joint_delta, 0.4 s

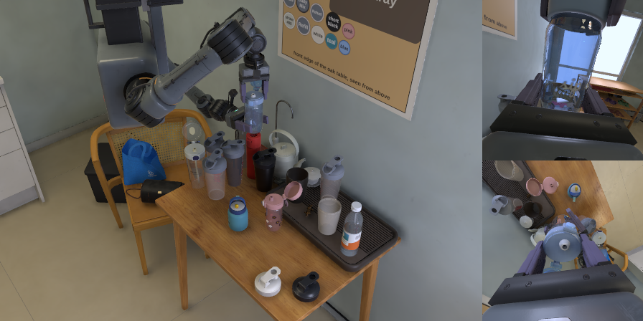R joints 135 21 -112 114 -69 36 88, 402 -74 514, -1 -1 -100, -100 -7 1, 67. L joints 21 35 -68 120 13 -2 -150, 410 -90 409, 52 -84 17, -85 -52 0, 72. Torso joints 539. Base. Camera 87 -1533 1410, 14 77 -62, 98 -19 -2

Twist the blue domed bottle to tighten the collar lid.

R498504503502500496521490 L490492499503518487481522 B500500500
